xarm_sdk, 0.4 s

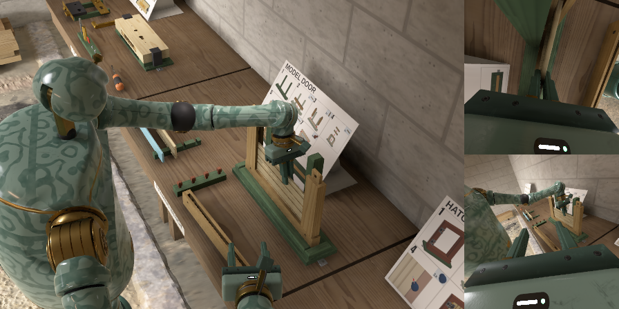R 387 -295 420, 16 97 -16, 99 -17 -1, 54. L 626 150 160, 7 -27 -96, -97 -26 0, 7. Base. Camera 187 -1024 1323, 17 74 -65, 98 -22 0
right.set_servo_cartesian([386.6, -295.3, 420.3, -176.3, -80.7, 76.7])
right.set_gripper_position(418)
left.set_servo_cartesian([625.5, 149.6, 160.0, -179.9, -16.1, -75.1])
left.set_gripper_position(55)
base.move(0.0, 0.0, 0.0)

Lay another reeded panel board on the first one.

right.set_servo_cartesian([387.2, -295.2, 420.3, -176.3, -80.7, 76.6])
left.set_servo_cartesian([626.0, 149.5, 157.4, -179.9, -16.1, -75.1])
left.set_gripper_position(233)
